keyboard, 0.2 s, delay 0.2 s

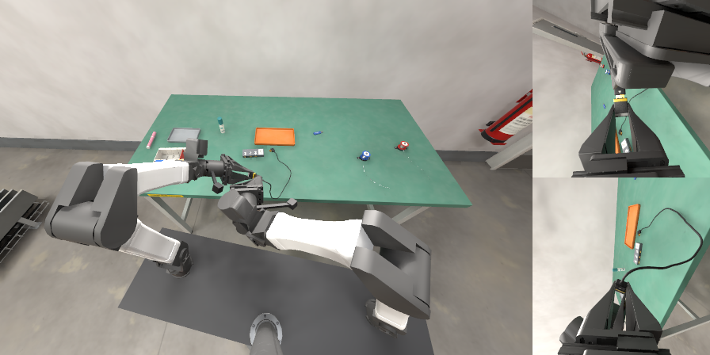R -23 504 339, -9 30 95, -2 95 -30, 18. L -59 510 366, 89 39 24, -21 81 -54, 21. Camera 1495, 0 82 57, 100 0 0

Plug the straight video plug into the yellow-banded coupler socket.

R> a1 r1 w1 k1 e1 l1 x10 L> x10
